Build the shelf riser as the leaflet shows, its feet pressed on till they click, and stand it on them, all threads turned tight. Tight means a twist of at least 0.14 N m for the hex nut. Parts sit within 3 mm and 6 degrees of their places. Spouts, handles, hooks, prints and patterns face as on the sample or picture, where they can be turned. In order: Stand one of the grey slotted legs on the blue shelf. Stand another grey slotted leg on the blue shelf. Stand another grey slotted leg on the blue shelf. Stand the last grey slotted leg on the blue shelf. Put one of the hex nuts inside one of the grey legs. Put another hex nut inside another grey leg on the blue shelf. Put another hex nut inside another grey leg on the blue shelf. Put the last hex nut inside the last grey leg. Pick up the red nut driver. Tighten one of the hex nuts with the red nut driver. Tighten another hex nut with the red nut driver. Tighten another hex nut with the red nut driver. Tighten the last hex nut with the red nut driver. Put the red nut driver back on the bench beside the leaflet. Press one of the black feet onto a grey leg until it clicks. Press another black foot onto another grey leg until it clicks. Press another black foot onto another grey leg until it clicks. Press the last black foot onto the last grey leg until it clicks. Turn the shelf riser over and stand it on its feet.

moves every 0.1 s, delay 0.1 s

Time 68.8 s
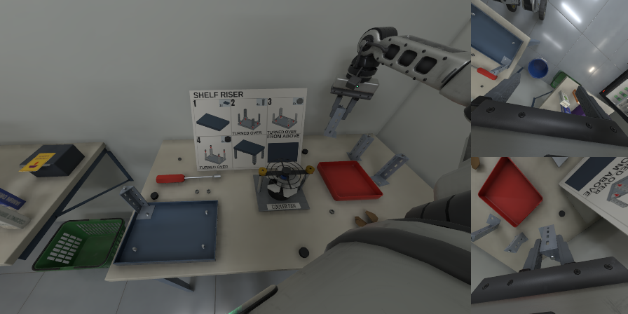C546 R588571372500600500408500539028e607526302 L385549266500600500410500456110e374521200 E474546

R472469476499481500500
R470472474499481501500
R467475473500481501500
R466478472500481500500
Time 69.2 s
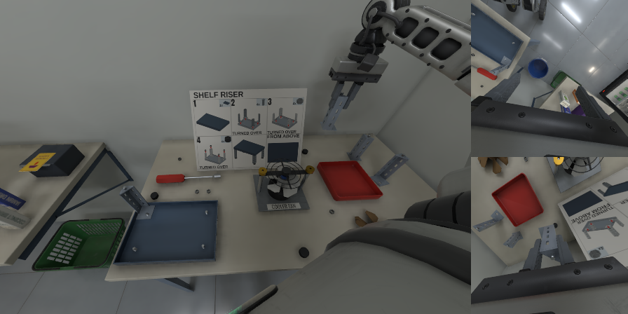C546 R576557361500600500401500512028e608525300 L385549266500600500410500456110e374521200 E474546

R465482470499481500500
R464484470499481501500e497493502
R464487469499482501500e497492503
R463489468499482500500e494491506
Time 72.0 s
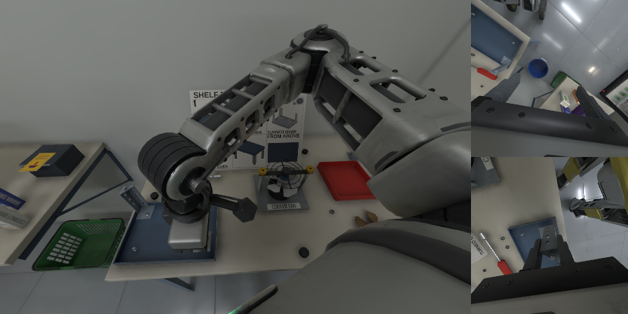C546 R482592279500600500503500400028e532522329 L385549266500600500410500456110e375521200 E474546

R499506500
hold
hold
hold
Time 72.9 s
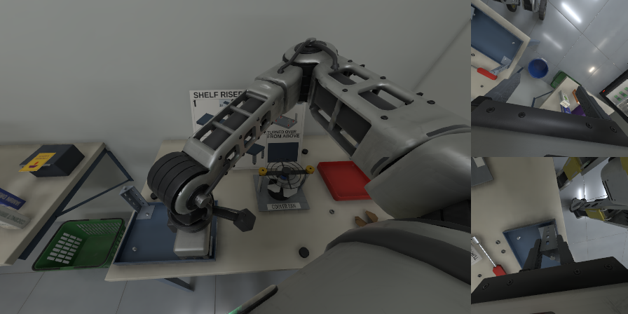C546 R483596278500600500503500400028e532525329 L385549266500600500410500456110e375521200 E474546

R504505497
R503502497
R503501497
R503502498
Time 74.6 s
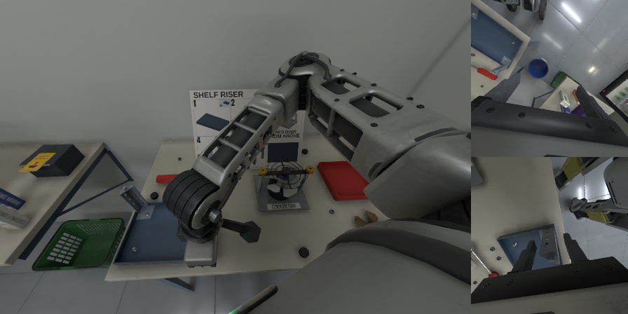C546 R485602277499600500503500400055e532529329 L385549266500600500410500456110e374521200 E474546

hold
R500499500
R500496500
R500491500
R500485500
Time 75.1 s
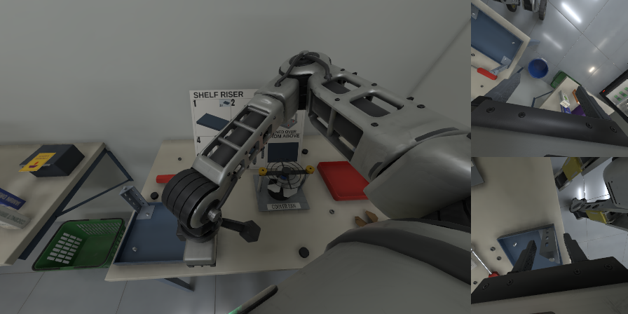C546 R485600277499600500502500400055e532527329 L385549266500600500410500456110e375521200 E474546

R501480500
R500478500
R500480500
R500486500
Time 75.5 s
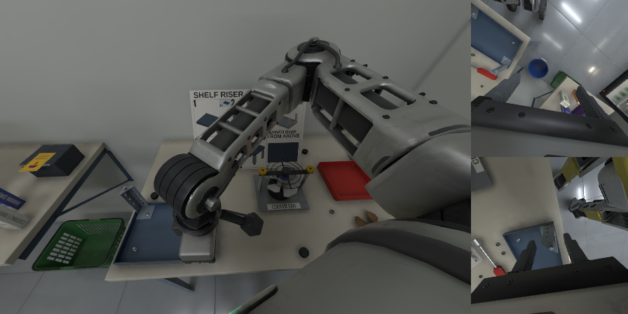C546 R485591277499600500502500400055e534522329 L385549266500600500410500456110e375521200 E474546

R500492500
hold
hold
hold
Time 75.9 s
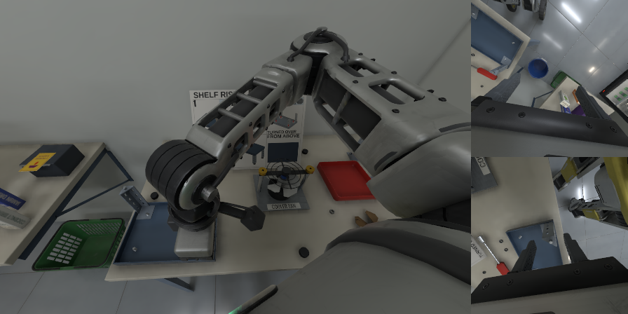C546 R485589277499600500502500400055e534521329 L385549266500600500410500456110e375521200 E474546

B500500504
B500500517
B500500535
L499500499 B500500550
L499500498 B500500559
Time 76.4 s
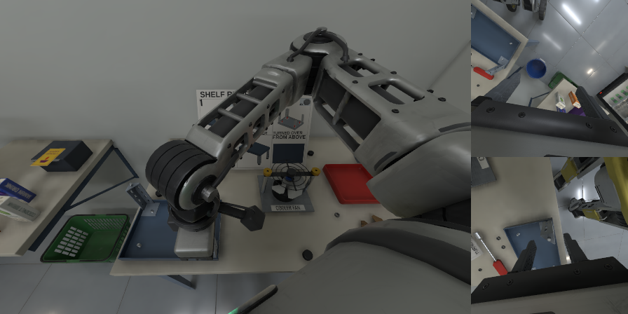C546 R485589277499600500502500400055e534521329 L385549266500600500410500456110e374521200 E474546

R499500500 B500500561
B500500558
B500500548
B500500533
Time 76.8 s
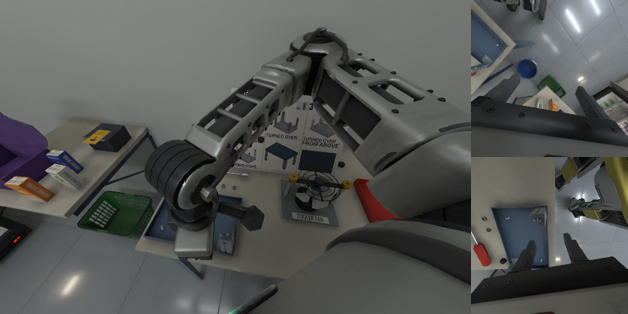C546 R485589277499600500502500400055e532521329 L385549266500600500410500456110e375521198 E474546

R501500500 B500500515
L501500502
R501500501
hold
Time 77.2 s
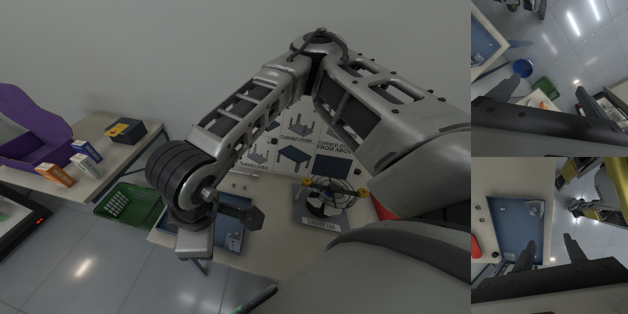C546 R485589277499600500502500400055e534521329 L385549266500600500410500456110e374521200 E474546

hold
R503498504500503500500
R508495509500506500500
R514491516500510500500
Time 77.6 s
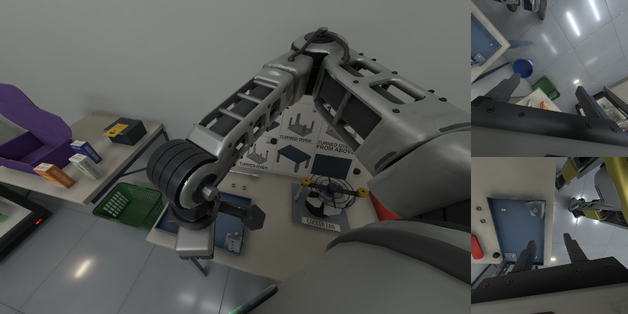C546 R486588279499600500498500400055e537520329 L385549266500600500410500456110e375521200 E474546

R519487522500514500500
R524486525500517500500
R526487526500518500500
R527487525500518499500
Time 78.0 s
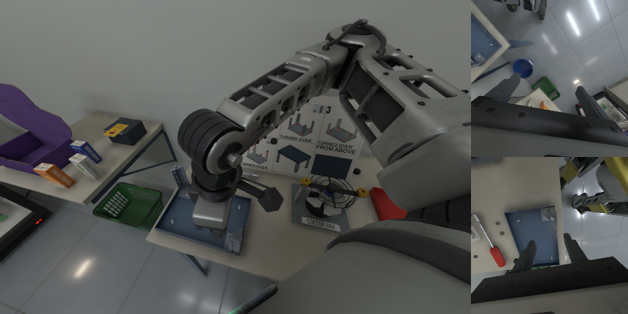C546 R495583288499600500477500403055e557518329 L385549266500600500410500456110e375521200 E474546

R528488524500518499500
R530489524500518500500
R531489523500518500500e548499482
R531490522500518499500e543498480
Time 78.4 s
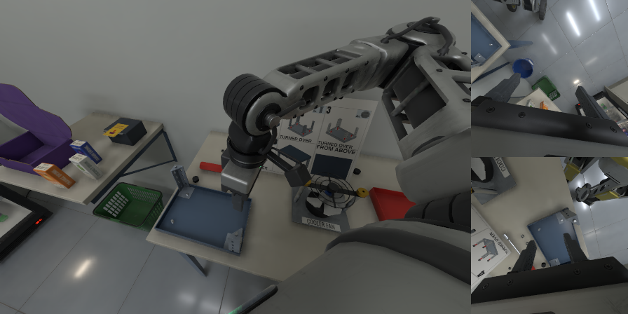C546 R510577300499600500448499415055e579517323 L385549266500600500410500456110e374521200 E474546

R531491521500518499500
R532491521500519500500
R533492521500518500500
R533493520500518499500
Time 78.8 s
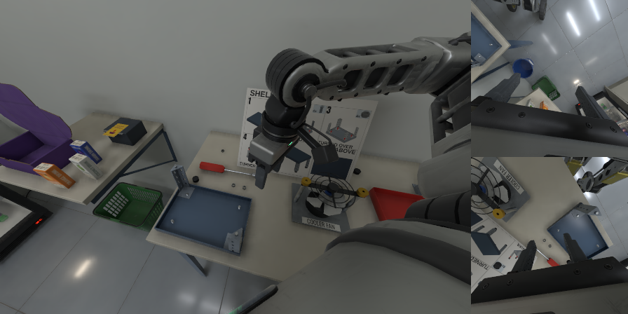C546 R524573309498600500426499433055e597520312 L385549266500600500410500456110e374521200 E474546

R533493519500518499500
R534493519500518500500
R535493518500518500500
R535494518500518499500
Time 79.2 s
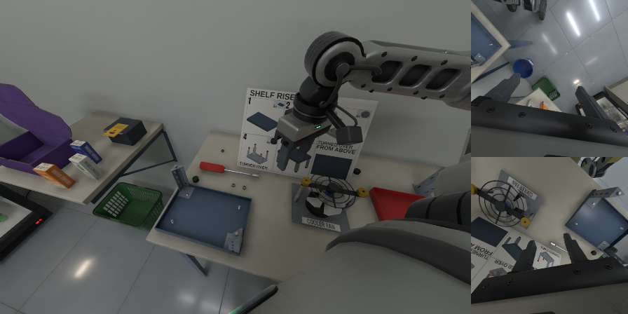C546 R539569318498600500410498456055e609526299 L385549266500600500410500456110e374521200 E474546

R535495517500518499500
R535495517500518499500
R535495516500518499500
R535496516500518500500
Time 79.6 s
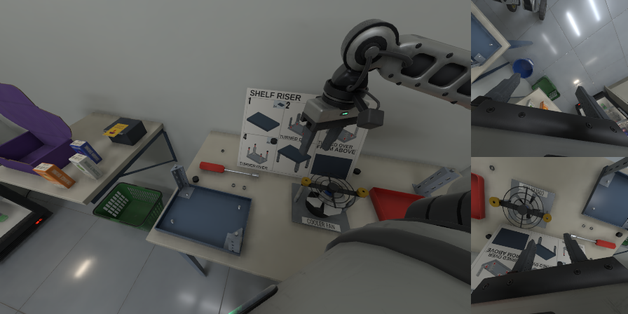C546 R553567324499600500402499479055e615530289 L385549266500600500410500456110e374521200 E474546

R536496515500518500500
R537497515500518499500
R536497514500518499500e504508487
R537497514500518499500e504510488
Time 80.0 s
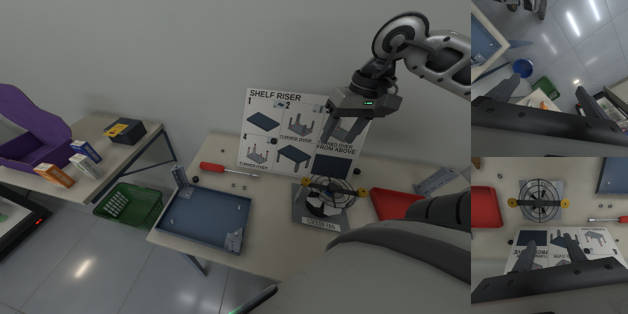C546 R569566331499600499400499507055e618533282 L385549266500600500410500456110e374521200 E474546

R537497514500518500500
R537498513500519500500
R537499512500519499500
R537499512500518499500
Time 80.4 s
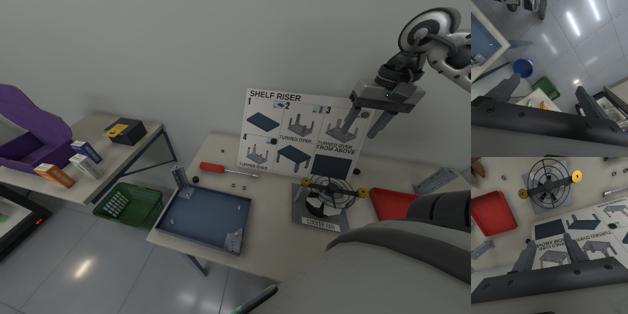C546 R588565337499600499408499539055e619535278 L385549266500600500410500456110e374521200 E474546

R538500511500518499500
R538500510501518499500e502496495
R538500510501518499500e502493496
R538500510500518500500
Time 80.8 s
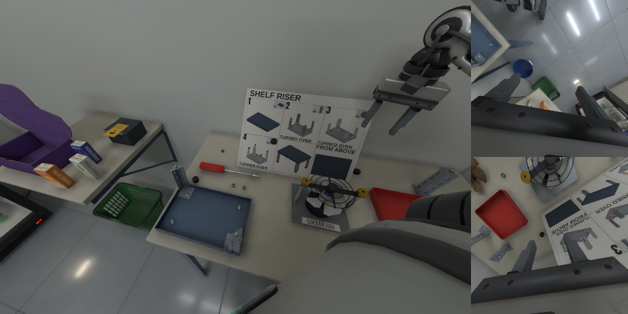C546 R605565342499600500422500563055e620533276 L385549266500600500410500456110e374521200 E474546

R538501509500518500500
R538502508500518499500
R538502507500518499500
R539503506501518499500
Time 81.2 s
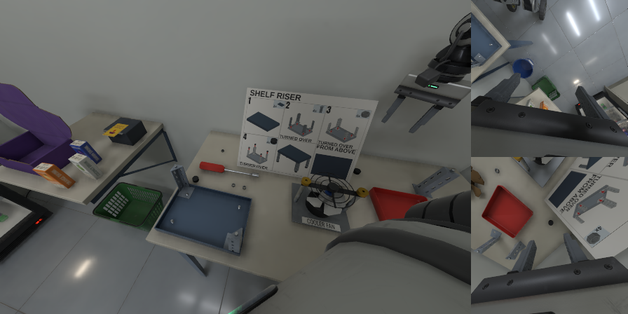C546 R622565346499600499443500582055e620532277 L385549266500600500410500456110e374521200 E474546

R539504505501518499500
R539505504500518500500
R538505503500518500500
R538507501500518499500
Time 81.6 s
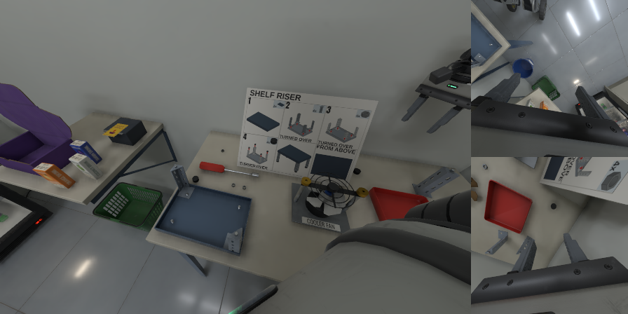C546 R639567347499600500468500595055e619530281 L385549266500600500410500456110e375521200 E474546

R538508499500517499500
R538510496500517499500
R536512493500518499500
R532514489500518500500
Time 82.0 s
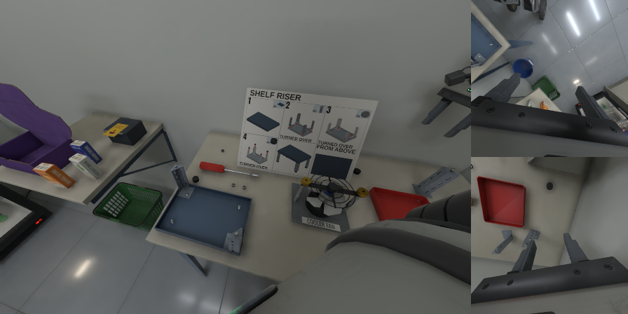C546 R656572345499600500495500600055e616529287 L385549266500600500410500456110e374521200 E474546

R529517484500518500500
R522519478500518499500
R515520474500518499500e512508473 Le499500500
R507520472501518499500
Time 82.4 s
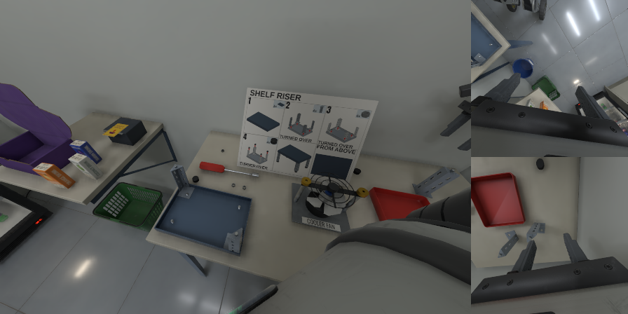C546 R666580336500600499523501597055e618531283 L385549266500600500410500456110e374521200 E474546

R500519474501516500500
R498514479500512500500
R497508486500507500500
R497504493500503500500
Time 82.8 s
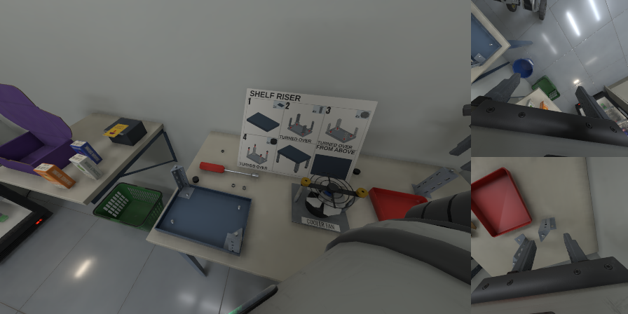C546 R666587327500600500541500591055e621534270 L385549266500600500410500456110e374521200 E474546

R499501498
hold
hold
R499504501
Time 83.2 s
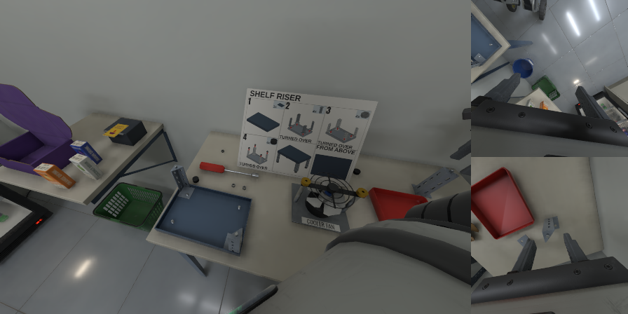C546 R665587326500600500541500591055e622534269 L385549266500600500410500456110e374521200 E474546

R498509501500501501500
R497515501
R498519501
R498522501
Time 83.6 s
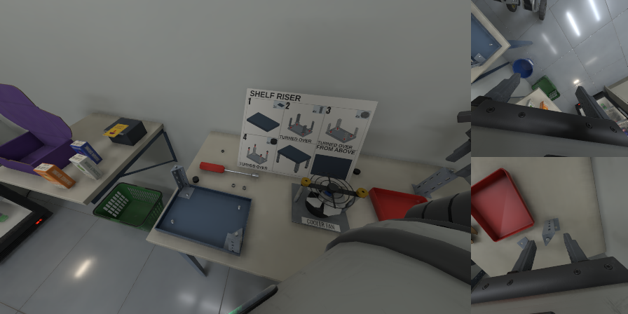C546 R664593327499600500542500591055e622535269 L385549266500600500410500456110e374521200 E474546

R498523501
R499519500
R500514500e499506501
R500508500
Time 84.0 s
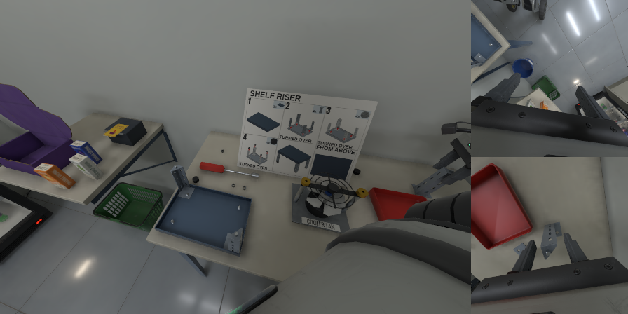C546 R664601327500600500542500591055e621537270 L385549266500600500410500456110e374522200 E474546

R500503500
R500501500
hold
R500500500
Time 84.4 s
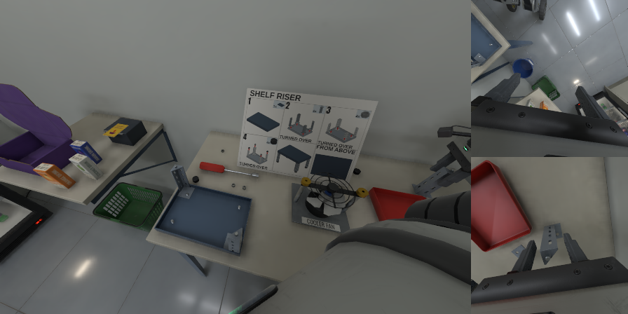C546 R664603327499600500542500591055e621538270 L385549266500600500410500456110e374521200 E474546

R500500500500500500460
R500500500500500500460
R500500500500500500460
R500500500500500500490
R500500500500500500490
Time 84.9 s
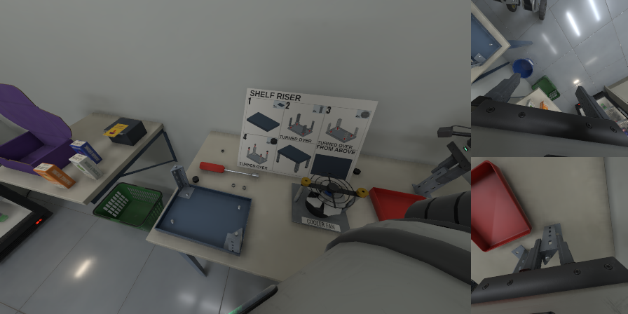C546 R664603327499600500542500591027e621538270 L385549266500600500410500456110e374521200 E474546

R500500500500500500490
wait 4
R500495500
R499489500
R495478499
R490467498
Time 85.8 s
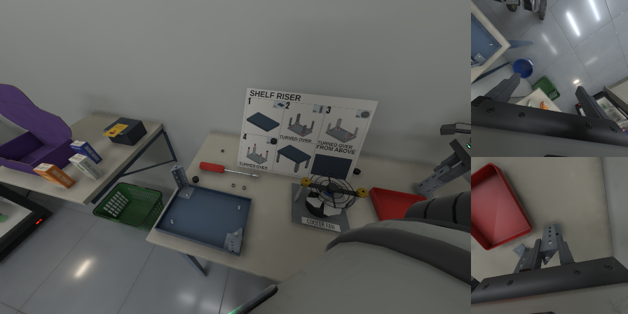C546 R663598327499600500542500591027e621536268 L385549266500600500410500456110e374521200 E474546

R482462497e503495484
R473462496e502499480
R466465495e502499481
R460470495
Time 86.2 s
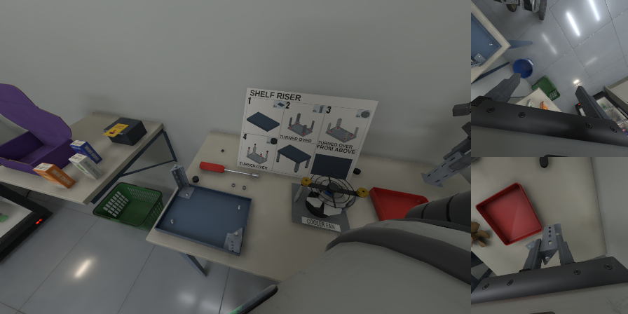C546 R650579325500600500542500591027e623535260 L385549266500600500410500456110e374521200 E474546

R456475494e501490482
R454479494e501482482
R452482493500499501500e500478485 Le500501500
R450484494e499482488
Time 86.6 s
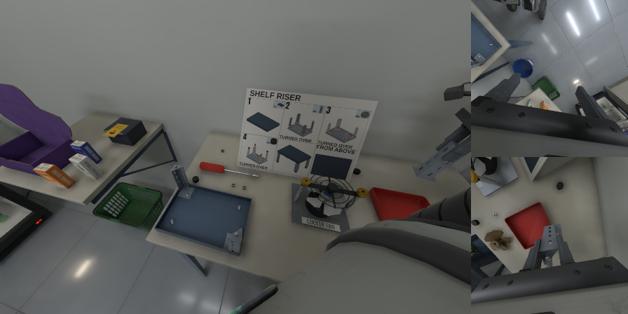C546 R629570322500600500542499591027e623528252 L385549266500600500410500456110e374521200 E474546

R449486494500499501500e499485492
R450489494499498501500e499488497
R449491494
R449491493500499501500e499490502
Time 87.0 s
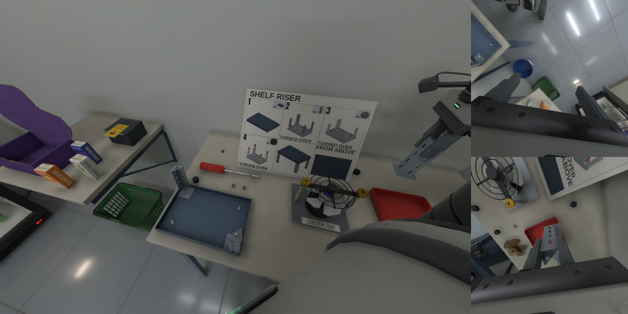C546 R610566320501600500540500592027e622523250 L385549266500600500410500456110e374522200 E474546

R449491493500498501500e499489507
R448493493e500495514
R448495494500499501500e500501521
R448495494500498501500
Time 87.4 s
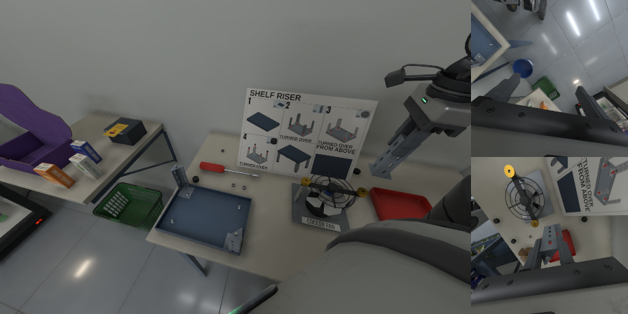C546 R587562317501600500538500593027e622521255 L385549266500600500410500456110e374521200 E474546

R448496494
R448496494500499501500
R448497493499498501500
R448498493
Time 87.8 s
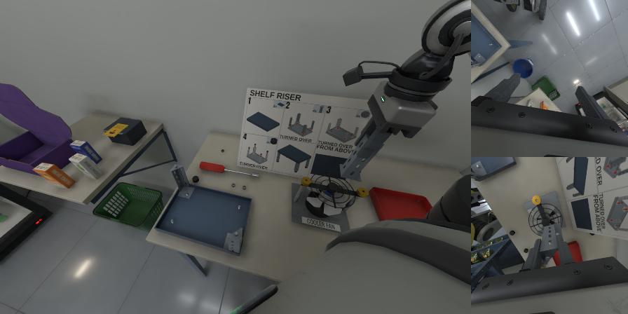C546 R565560314500600500535500594027e621522272 L385549266500600500410500456110e374521200 E474546

R449499494500499501500
R449500493500499501500
R449500493500499500500e464516564 Le500501500
R449501494500499500500e457513561
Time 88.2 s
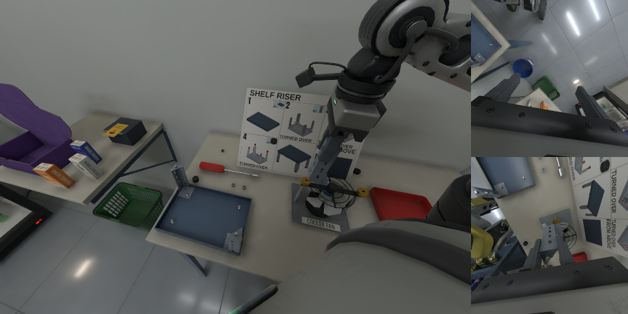C546 R542561311500600500533500594027e609529299 L385549266500600500410500456110e374522200 E474546

R448502494500498500500e450509554 Le501497498
R448502493e449501546 Le501495498
R449502493500499501500e450490536 Le500498499
R449504493500499501500e451483528
